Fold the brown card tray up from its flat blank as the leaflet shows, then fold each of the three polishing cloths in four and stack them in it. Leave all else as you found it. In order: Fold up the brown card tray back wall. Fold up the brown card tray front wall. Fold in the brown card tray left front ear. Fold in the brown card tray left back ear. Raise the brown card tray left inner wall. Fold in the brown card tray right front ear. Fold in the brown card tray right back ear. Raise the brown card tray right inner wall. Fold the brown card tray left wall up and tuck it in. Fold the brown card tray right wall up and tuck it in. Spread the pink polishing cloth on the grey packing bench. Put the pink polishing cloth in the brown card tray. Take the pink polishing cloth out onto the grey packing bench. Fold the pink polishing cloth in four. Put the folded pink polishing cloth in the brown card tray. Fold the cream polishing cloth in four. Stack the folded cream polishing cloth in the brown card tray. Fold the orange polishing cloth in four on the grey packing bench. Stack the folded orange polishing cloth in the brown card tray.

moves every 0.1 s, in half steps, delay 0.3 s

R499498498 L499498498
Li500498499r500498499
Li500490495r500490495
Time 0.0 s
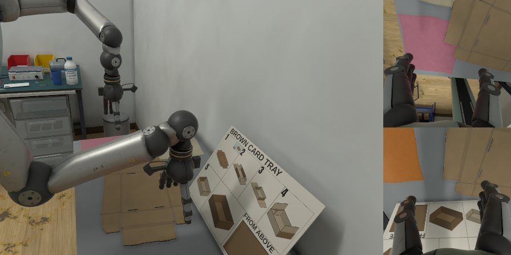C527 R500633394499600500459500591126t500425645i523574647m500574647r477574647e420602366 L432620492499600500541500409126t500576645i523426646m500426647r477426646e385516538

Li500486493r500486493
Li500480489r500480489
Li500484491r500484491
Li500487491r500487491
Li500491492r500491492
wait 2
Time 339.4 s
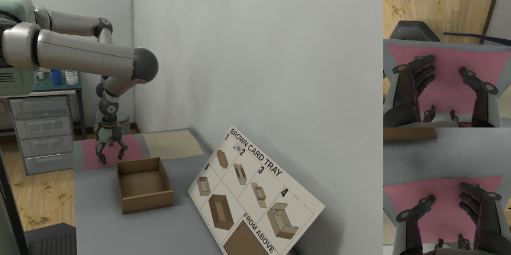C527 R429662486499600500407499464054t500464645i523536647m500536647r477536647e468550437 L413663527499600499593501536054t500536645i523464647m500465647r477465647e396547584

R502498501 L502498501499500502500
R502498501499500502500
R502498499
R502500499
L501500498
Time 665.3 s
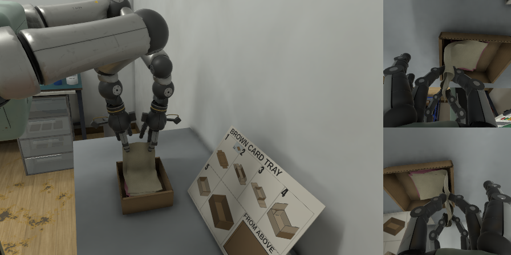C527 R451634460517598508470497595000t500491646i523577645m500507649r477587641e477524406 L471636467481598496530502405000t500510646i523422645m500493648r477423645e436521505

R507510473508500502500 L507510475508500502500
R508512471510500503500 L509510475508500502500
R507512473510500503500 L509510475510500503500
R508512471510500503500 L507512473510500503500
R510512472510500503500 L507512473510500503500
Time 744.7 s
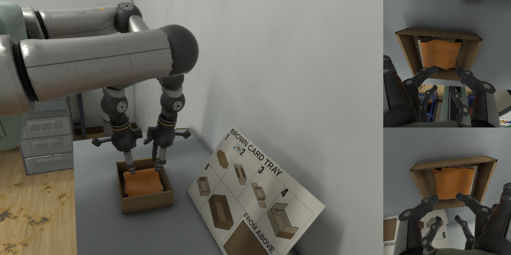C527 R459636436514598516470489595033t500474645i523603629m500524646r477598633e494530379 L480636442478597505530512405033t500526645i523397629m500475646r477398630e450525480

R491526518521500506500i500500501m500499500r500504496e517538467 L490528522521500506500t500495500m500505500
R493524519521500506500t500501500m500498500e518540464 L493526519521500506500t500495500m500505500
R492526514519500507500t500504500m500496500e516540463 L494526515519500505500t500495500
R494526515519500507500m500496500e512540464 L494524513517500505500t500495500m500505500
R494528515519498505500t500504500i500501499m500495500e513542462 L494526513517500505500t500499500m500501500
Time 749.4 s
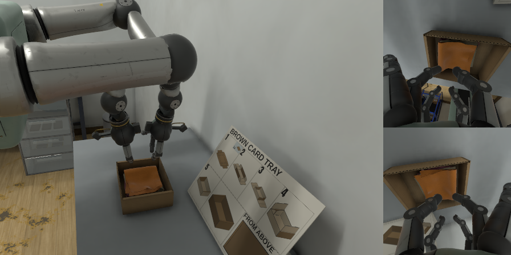C527 R457631445513597521470484594025t500478645i523603629m500521647r477602629e492529383 L477631452477597508530515406027t500523645i523401633m500478647r477399631e446518486

R500492494e495486505 L500492494
hold
hold
hold
hold
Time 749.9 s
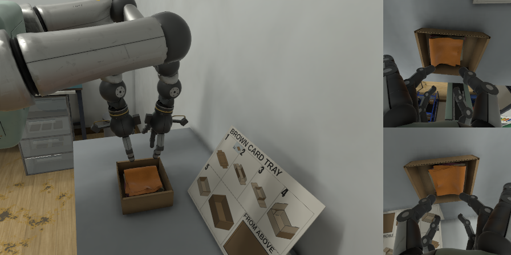C527 R458626442517598511469495595049t500466645i523603629m500533647r477602629e489522385 L478626448480598499531505405049t500534645i523398630m500467647r477399631e443516490

hold
hold
R501494480500490500500t500497500m500503500 L487494511500490500500t500504500m500497500
R506490462500482500500t500493500m500506500 L476490527498480499500t500507500m500493500
R508488457500478500500t500490500m500509500 L470488533498476499500t500510500m500490500
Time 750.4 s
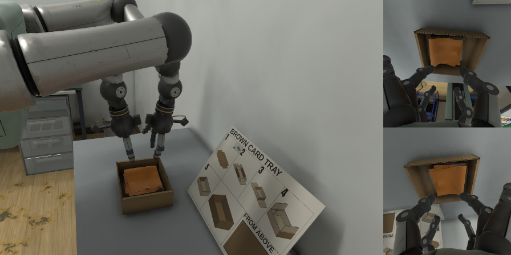C527 R458626441517598511469495595049t500466645i523603629m500533647r477602629e489522385 L478626448480598499531505405049t500534645i523397629m500467647r477399631e443516490

R506488456500476500500t500488500m500511500 L471488531500476500500t500512500m500488500
R506488456500476500500t500487500m500512500 L471488531502478501500t500513500m500488500
R509488453500478500500t500487500m500512500 L469488531500478500500t500513500m500488500
R515492440498476501500t500487500m500512500e525486439 L457490534502476499500t500513500m500488500
R518494428493474502500t500487499m500512499e529486427 L446494537504474495500t500513500m500488500
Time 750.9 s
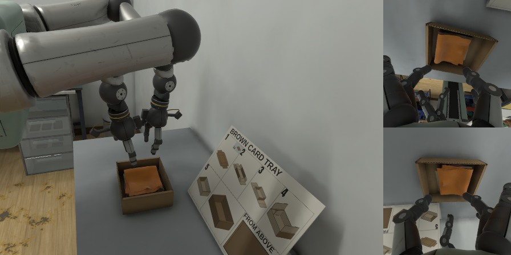C527 R460624432514598513453495588069t500456646i523603629m500543647r477602629e495519375 L472624455481598495547505412070t500544645i523397629m500457647r477399631e434516501

R520496420493472504500t500486499m500512499e524488422 L440496537506472493500t500513500m500488500
R518496422493472504500t500489500m500512500e522494419 L440494535505472495500t500511500m500488499
R520496420493474502500t500491500m500509500e519494418 L440494535505474495500t500510500
R519494422493474502500t500493500 L440496535504474495500t500508500
R519496422491474502500t500496500m500502500 L440496535504474495500t500504500m500498500
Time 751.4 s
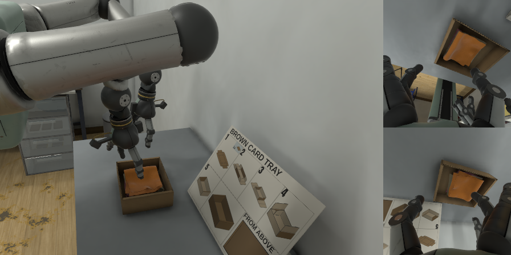C527 R464622415509599513433497574104t500438645i523603629m500561646r477602629e501516356 L459622466486599494567505426105t500562645i523397629m500439647r477399631e419516514

R519496422491472502500 L440496537505474495500
R519496422493472502500 L440496537505472495500e428502526
R519496422493474504500 L440496535505472495500
R520496420491474504500 L442494536506474493500
R519496422491474502500e489494420 L442494538506474493500
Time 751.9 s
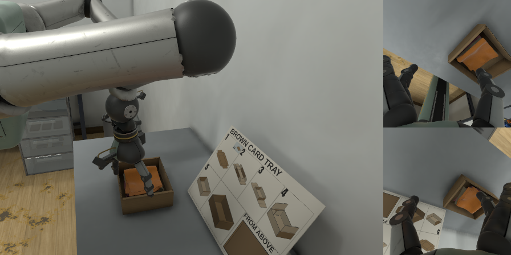C527 R470621392504600507415499553120t500430645i523603629m500568647r477602629e503515333 L442621477493600496585503448120t500570645i523397629m500432646r477399631e398517525

R519496424493474502500e483494420 L440496535504474495500
R518496428493474502500 L443496534504474495500
R510498455496484501500 L466498519503484497500
R503498482
L500500500
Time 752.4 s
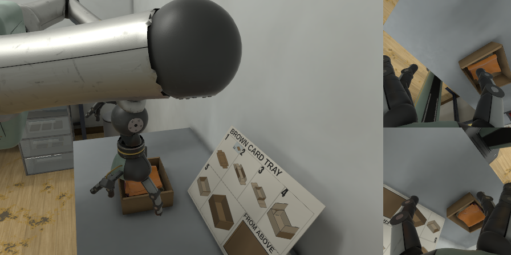C527 R475620371500600501405499530120t500430645i523603629m500568647r477602629e499514310 L427620487500600499596500471120t500570645i523397629m500432647r477399631e373522530

hold
hold
hold
hold
hold
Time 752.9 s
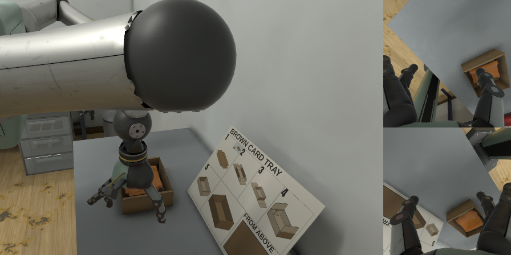C527 R476620369500600500404500528120t500430645i523603629m500568647r477602629e499514308 L426620489500600499596500473120t500570645i523397629m500432647r477399631e371523530

hold
hold
hold
hold
hold
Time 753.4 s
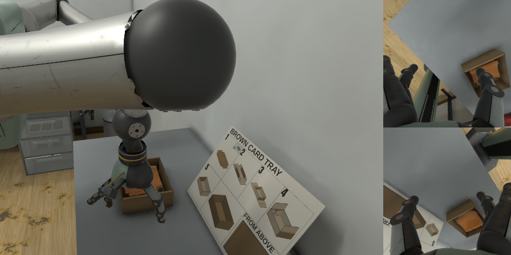C527 R476620369500600500404500528120t500430645i523603629m500568647r477602629e499514308 L425620488500600499596500473120t500570645i523397629m500432647r477399631e371523530

hold
hold
hold
hold
hold
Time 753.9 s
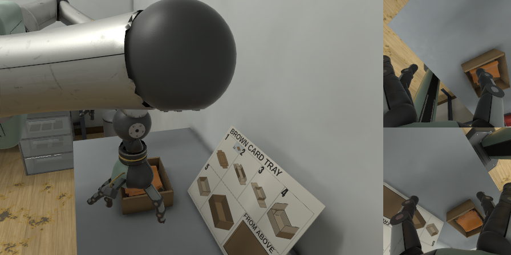C527 R476620369500600500404500528120t500430645i523603629m500568647r477602629e499514308 L425620488500600499596500473120t500570645i523397629m500432647r477399631e371523530

hold
hold
hold
hold
hold
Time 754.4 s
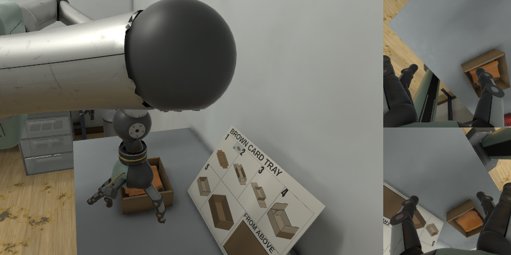C527 R476620369500600500404500528120t500430645i523603629m500568647r477602629e499514308 L425620488500600499596500473120t500570645i523397629m500432647r477399631e371523530

done
